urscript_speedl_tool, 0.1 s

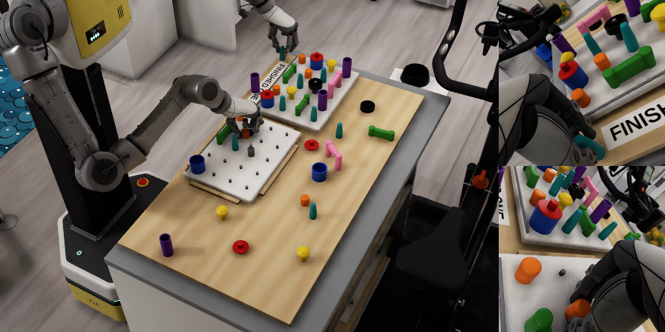R -69 1319 1390, 4 100 -2, 95 -4 31, 15, tips 15 31 133, 24 62 135, 10 63 134, -11 47 60. L 51 1317 1772, 0 100 0, -92 0 39, 9, tips 16 -35 134, 26 -60 136, 7 -60 135, -11 -47 60. Base. Camera 2190, -3 72 69, 100 5 0

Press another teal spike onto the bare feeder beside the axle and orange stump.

speedl(in_tool([-0.003, 0.006, -0.024, 0.00, 0.00, 0.00]), a=5) # right
rq_move(255) # right
set_thumb([-0.015, -0.100, 0.055]) # right
set_index([0.012, 0.057, 0.028]) # right
set_middle([0.011, 0.049, 0.028]) # right
set_ring([0.000, 0.000, 0.000]) # right
speedl(in_tool([0.007, -0.003, -0.030, 0.00, 0.00, 0.00]), a=5) # left
rq_move(255) # left
set_thumb([0.000, 0.000, 0.000]) # left
set_index([0.000, 0.000, 0.000]) # left
set_middle([0.000, 0.000, 0.000]) # left
set_ring([0.000, 0.000, 0.000]) # left
set_base([0.000, 0.000, 0.00])
